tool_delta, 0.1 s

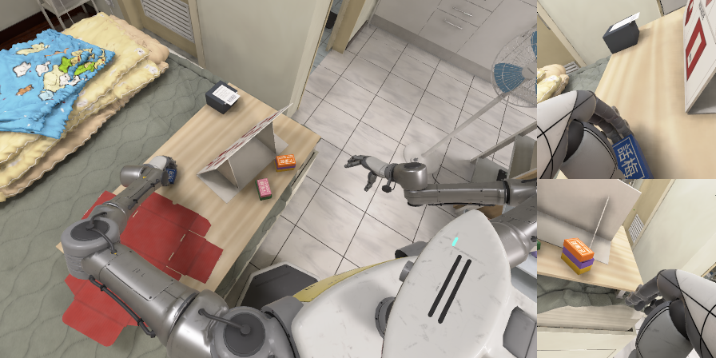R 458 879 444, -13 99 -2, -49 -5 87, 104, tips 9 -10 133, 25 111 135, 6 113 135, -11 113 131. L -310 1004 475, 12 99 1, -11 2 -99, 55, tips 12 -10 134, 25 -82 136, 6 -82 135, -11 -82 131. Base. Camera 1140, 10 90 43, 99 -11 0

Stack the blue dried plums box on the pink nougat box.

R500500500t500500500i500502500m500500500r500500500 L504500471500500500485t501483498i499508498m500506499r500502499 B500500500
